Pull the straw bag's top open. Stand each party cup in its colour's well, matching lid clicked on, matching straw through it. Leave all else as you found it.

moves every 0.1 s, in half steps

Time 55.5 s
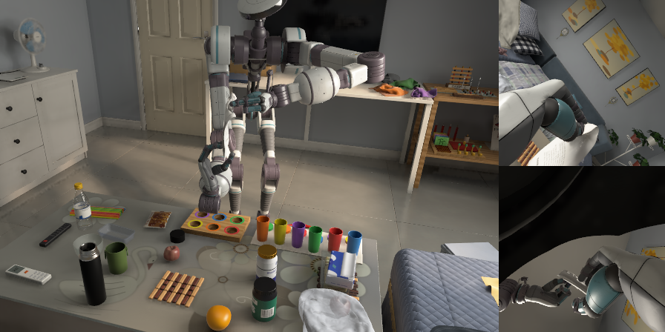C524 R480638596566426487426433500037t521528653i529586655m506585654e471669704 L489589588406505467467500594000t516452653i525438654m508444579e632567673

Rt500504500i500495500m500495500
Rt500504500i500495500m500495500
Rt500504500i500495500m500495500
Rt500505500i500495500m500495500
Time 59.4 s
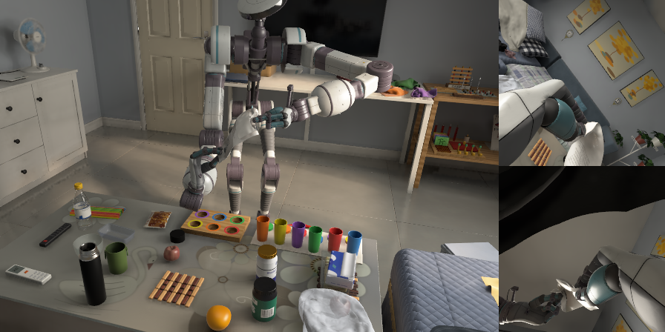C524 R474639594583445488444417496000t521546654i530562655m506560653e456669704 L511605587406505466466500594000t516452653i525438654m508444579e647579685

R486498497504496534500 L532548501e514530520
R486496497504496536500 L527550502
R485496499504494536500 L525552501
R488496498506496536500 L522554500
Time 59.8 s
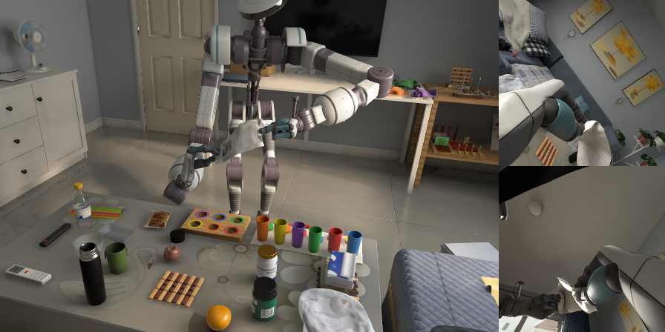C524 R472639594594468490467406492000t521547654i530562655m506560654e443669705 L517616588406506466466500594000t516452653i525438654m508444579e649586690

R488496498506496536500 L516556502
R488496498503496537500e451490499 L512556502
R489494496503494537500e462488492 L510560502
R491494497504494536500 L506560500e493538506
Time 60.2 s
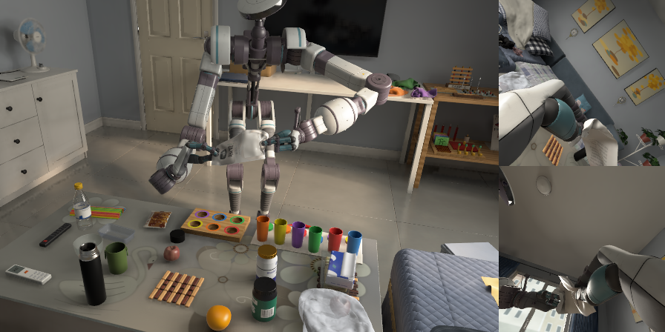C524 R470639593600495493494401489000t521547654i530562655m506560654e433667705 L520628588406505467467500594000t516452653i525438654m508444579e649595693

R489494496504496536500 L504562500e490538505
R489494496504496536500 L497562501e486540503
R489492496503496537500 L493562502e484542503
R491494497503496537500 L489564502e481542499
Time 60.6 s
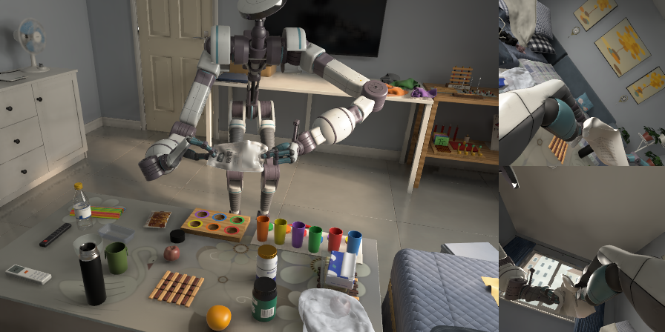C524 R468639592597522496522403486000t521547654i530562655m506560654e420662703 L519641588406505467467500594000t516452653i525438654m508444579e647603694

R491494497504496536500 L487562500e478540496
R493494497506494536500 L483560500e474540495
R493492495505494538500 L478560500e470538493
R493494495503496537500 L474560501e467538492
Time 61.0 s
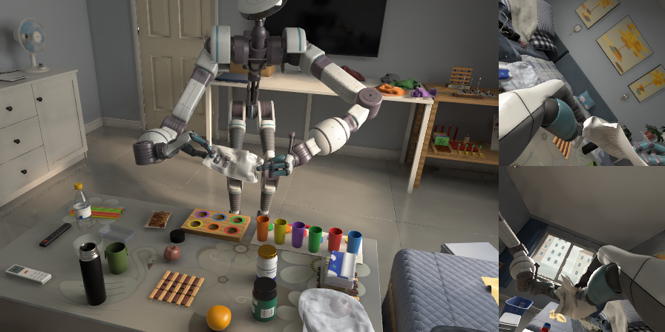C524 R466639592588548501548413484000t521547654i530562655m506560654e409655700 L515654588406505467467500594000t516452653i525438654m508444579e641612693

R494496498504496536500 L470558500e465540491
R495496496504496536500 L466558500e464538489
R495494496504494536500 L464556499e460536487
R495494496504494536500 L460552500e458534486
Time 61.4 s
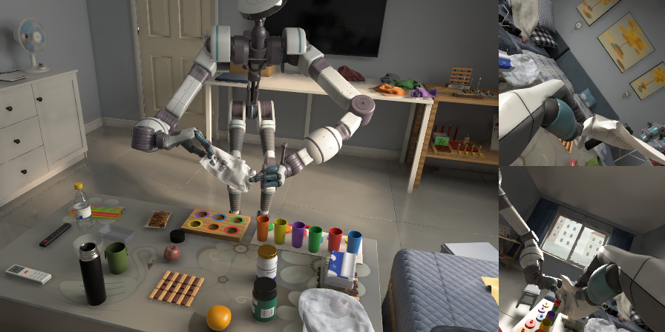C524 R465639591572569506569429485000t521547654i530562655m506560654e400646696 L508667588406505467467500594000t516452653i525438654m508444579e634620690

R495496496503496533500 L455550500e456534488
R496498499502498524500 L460546500e457532488
R496498499501498515500 L467536498e463526490
R498500499502500507500 L475528499e474518495
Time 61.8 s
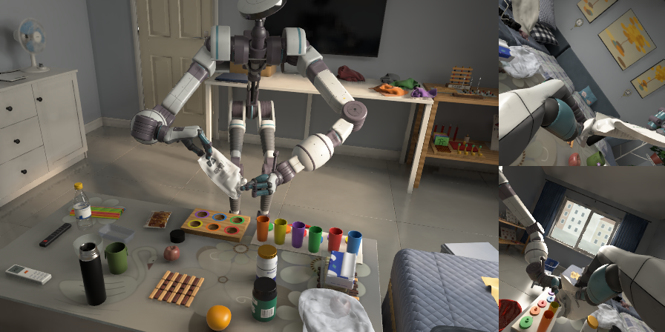C524 R463640591560580508580442485000t521547654i530562655m506560654e396640693 L499676588406505467467500594000t516452653i525438654m508444579e625627688

R498498499501500503500 L483518500t507487497e482512496
R500500500 L494508500t507494498i501504498m500501503e493506497
Lt506507500i498488501m500502509e498502499
Lt506516500i497477500m500501508
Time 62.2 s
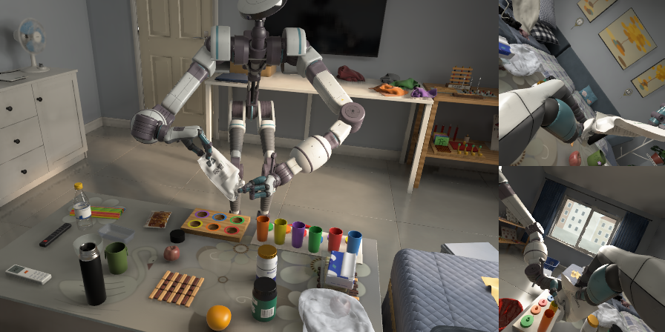C524 R463640591559580509580442485000t521547654i530562655m506560654e396639692 L498677588406505466466500594000t519455653i525434655m508446585e622629688

Lt506517501i497475500m500501510
Lt501512500i498484499m500500503
Li499494500m500500503
Lm500500502
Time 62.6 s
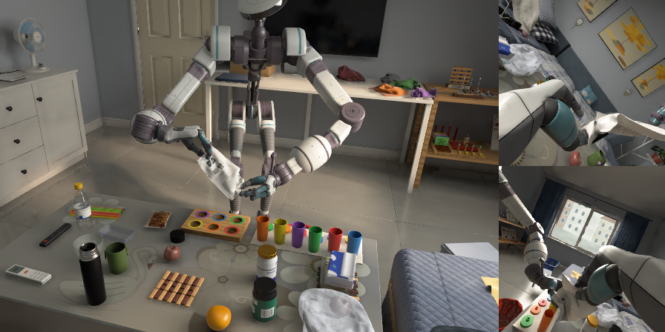C524 R463640591560580509580442485000t521547654i530562655m506560654e396639692 L498677588406505467466500594020t522470653i522413655m508446591e623629688

hold
R500500500500500504500 Li500501500m500500502
R502498501501498509500
R503496499501498515500
R503498499501498520500
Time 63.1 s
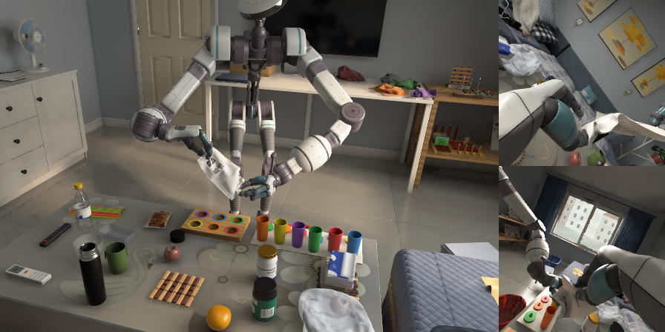C524 R463640591554583510584447485000t521547654i530562655m506560654e395637691 L498677588406505467466500594020t521470653i522414655m509446593e623629688

R504496500502498524500
R506498500504496525500 L502500501t500503500i500497500
R504496500504496525500 L509500499t500506500i499494500
R503498499503496527500 L518500498t500509500i499491500
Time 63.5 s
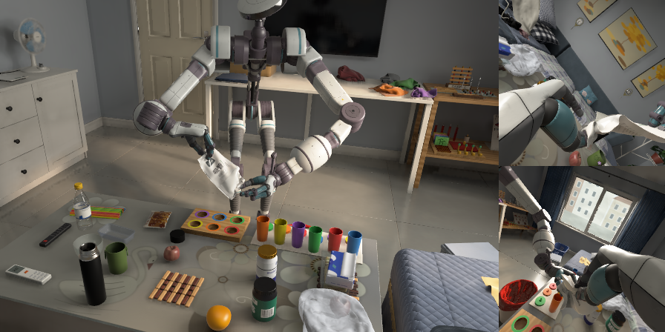C524 R464640591539591513592463487000t521547654i530563655m506560654e394632687 L499677588406505467466500594023t521473653i522411655m509446593e623628688

R505498498503496527500 L531496497t500510500i499491500
R504496500503496527500 L542494496e526486510
R506498500501498526500 L551494495e530482511
R504498500502498524500 L551492494e532482512
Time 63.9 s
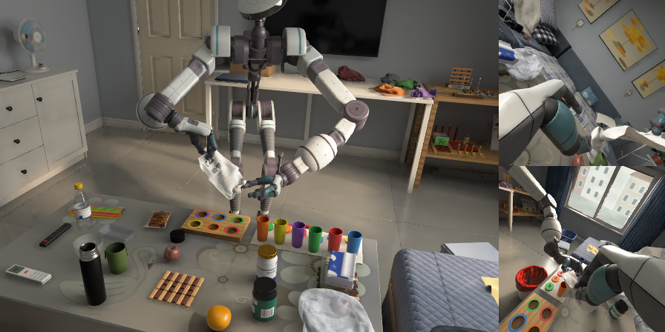C524 R464639591520597515598482488000t520547654i530563655m506560654e394625682 L507676587406505467466500594037t521482653i521403655m509446593e628626690

R504498500502496524500 L551494494i500499500e531484514
R504498500502496522500 L546494496e527486512
R504498500502498518500 L537496497e520488510
R503500499502498511500 L524498498
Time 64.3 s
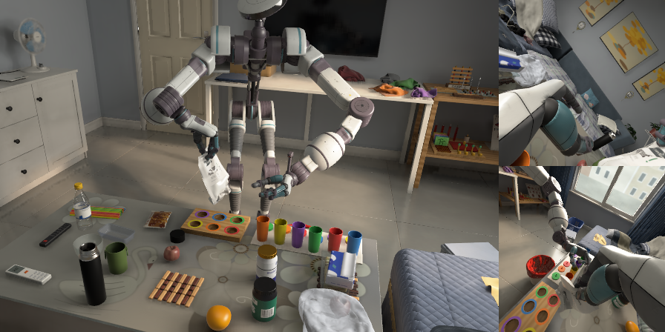C524 R464639591504599517600498490000t520547654i530563655m506560654e395621678 L516675586406505467466500594038t521483653i521402655m509446593e634623693

hold
hold
hold
L500500500
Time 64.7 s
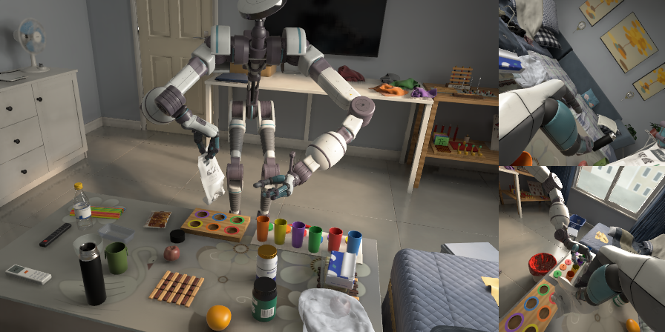C524 R464639591502598517600500491000t520547654i530563655m506560654e396620677 L518675586406506467467500594038t521483653i521402655m509446593e635622693

hold
hold
hold
hold
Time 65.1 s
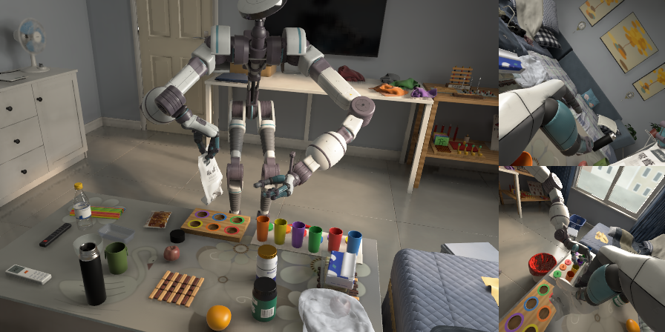C524 R464639591502598517600500491000t520547654i530563655m506560654e396620677 L518675586406505467467500594038t521483653i521402655m509446593e635622693

hold
hold
hold
hold
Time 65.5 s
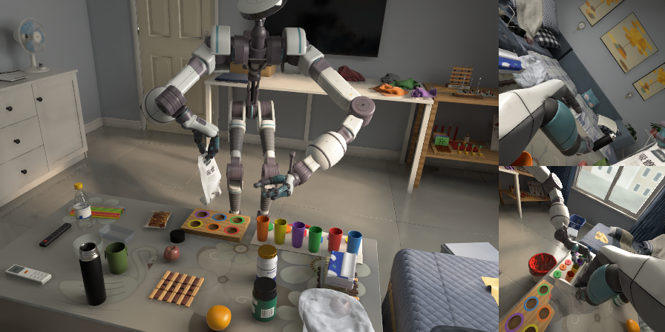C524 R464639591502598517600500491000t520547654i530563655m506560654e396620677 L518675586406505467466500594038t521483653i521402655m509446593e635622693

hold
hold
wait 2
Lt500501501i500498500
Lt500512502i500484498m499496511
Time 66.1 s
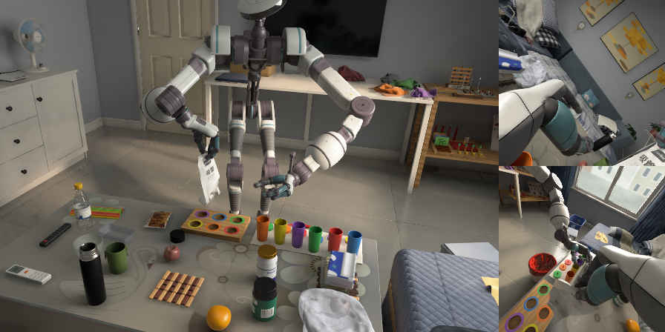C524 R464639591502598517600500491000t520547654i530563655m506560654e396620677 L518675586406505467467500594039t521483653i521402655m509446593e635622693

Lt497534497i503467493m498474536
Lt500551484i507449481m497429545
Lt498545480i508454478m498406527
Lt499529481m499421503
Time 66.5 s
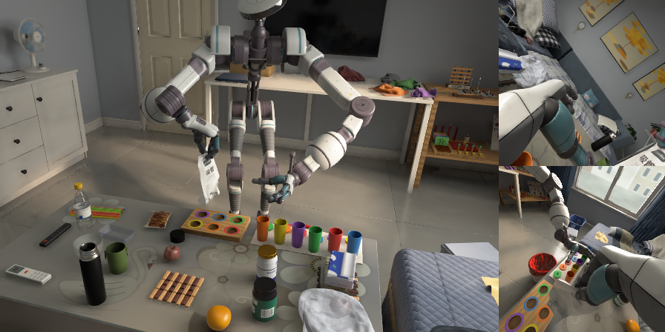C524 R464639591502598517600500491000t520547654i530563655m506560654e396620677 L518675586406505467467500594119t520531643i527352639m505383642e635622693

Lt501513488
Lm500485493
Lt502502497
Li500501501m500499500
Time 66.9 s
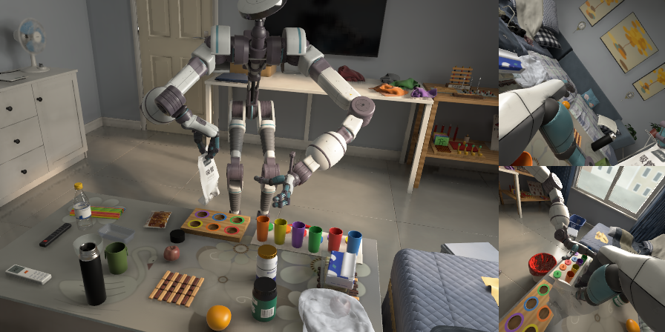C524 R464639591502598517600500491000t520547654i530563655m506560654e396620677 L518675586406505467466500594119t521544631i530341631m505341632e635622693

R500502500499504502500 Lt500496502i500504504m500504504
R502502501499508502500 L499500502500498500500t500493507i500508507m501507508
R503504499500514500500 L498498506t500490509i500510509m501510509
R501506496500522500500 L497496507500498500500t500489509i500511509m500511509
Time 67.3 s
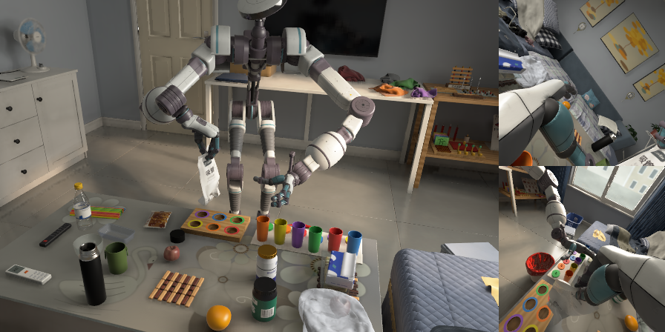C524 R464640591502599517599501485000t520547654i530563655m506560654e395621678 L518675587406505466466500594119t521538636i530348637m506347639e635623693

R501508496499530502500 L495494509500496500500t500489508i500511509m500511509
R504508495497534503500 L494494511t500491506i500511509m500511509
R506510496497538501500 L494494511501496498500i500511508m500511508
R504510495497538501500 L496492511501496498500t500497502i500512507m500512507
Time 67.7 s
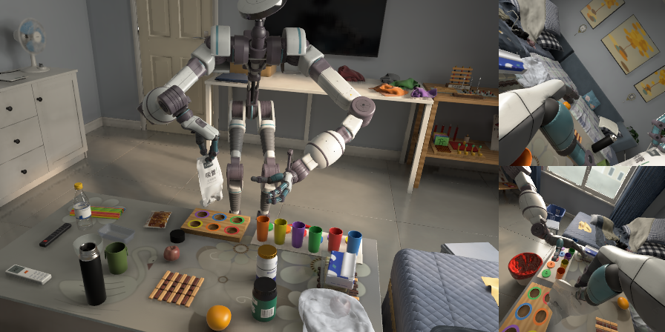C524 R465642589504599515592502462000t521547654i530563655m506560654e391624683 L517674589407506463463500593119t521526645i529361649m506361650e635623694

R504510495499538502500 L495494513500496500500t500498502i500512506m500512505
R505510493499538504500 L496494511500496500500t500496502i500508503m500511502
R507510494497538503500 L494494511501494498500t500493504i500505502m500505501
R506510496497538501500 L494492511t500491505m500504500
